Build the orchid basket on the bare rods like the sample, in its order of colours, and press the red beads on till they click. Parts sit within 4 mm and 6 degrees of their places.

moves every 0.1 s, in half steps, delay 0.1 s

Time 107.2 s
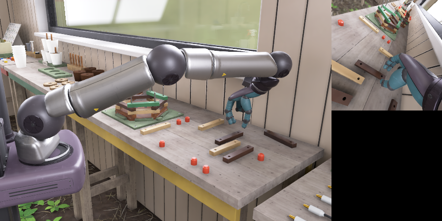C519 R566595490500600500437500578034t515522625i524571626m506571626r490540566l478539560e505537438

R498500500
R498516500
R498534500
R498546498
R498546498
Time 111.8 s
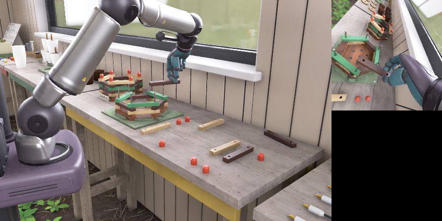C519 R510570547498600497470503595015t514535625i522565625m503565625r490540566l478539560e476501451

R410496590500514500500
R412498588500514500500
R417498582500514500500
R432498567500512500500
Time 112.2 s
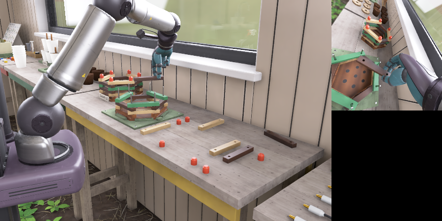C519 R494570563498600496478503598015t514535625i522565625m503565625r490540566l478539560e470499460

R449498548500510500500
R472500526
hold
hold
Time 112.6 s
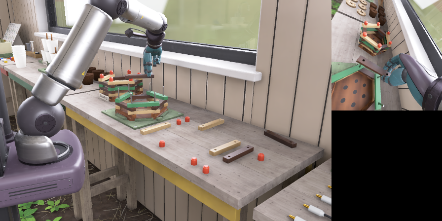C519 R488570570497600496482503598015t514535625i522565625m503565625r490540566l478539560e467499464

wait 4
R500498496
hold
hold
hold
R498510496500502500500
R498524496500506502500
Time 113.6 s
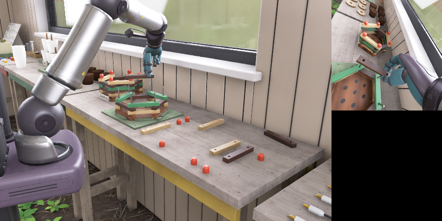C519 R488570570497600496482503598015t514535625i522565625m503565625r490540566l478539560e467499464

R498532496
R498530496
R498534496
R500538498
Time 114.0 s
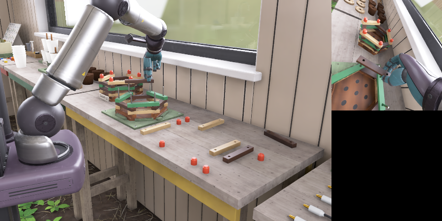C519 R488576570496600496485503599015t514535625i522565625m503565625r490540566l478539560e468500464

R500546498
R500546498
R498532498
hold
